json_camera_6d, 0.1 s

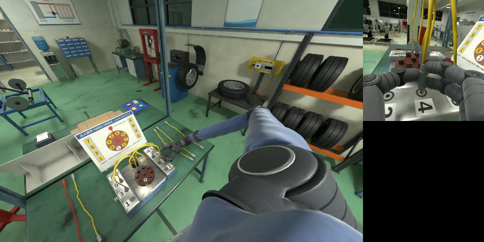R -156 267 909, -83 44 -34, -55 -56 62, 7, tips 0 -17 158, 15 10 160, -15 14 159. Base. Head -40 39. Camera 1734, 0 -77 -64
{"arm": {"position": [-0.156, 0.267, 0.909], "rotation": [-0.080, -0.701, -0.709, -0.547, -0.564, 0.619], "gripper": 0.007, "thumb": [0.000, -0.017, 0.158], "index": [0.015, 0.010, 0.160], "middle": [-0.015, 0.014, 0.159]}, "base": [0.000, 0.000, 0.000], "head": [-0.698, 0.689]}

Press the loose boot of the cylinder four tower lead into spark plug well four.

{"arm": {"position": [-0.175, 0.284, 0.909], "rotation": [-0.051, -0.727, -0.685, -0.531, -0.561, 0.635], "gripper": 0.000, "thumb": [0.000, 0.001, 0.147], "index": [0.015, -0.006, 0.151], "middle": [-0.015, 0.001, 0.151]}, "base": [0.000, 0.000, 0.000], "head": [-0.696, 0.690]}
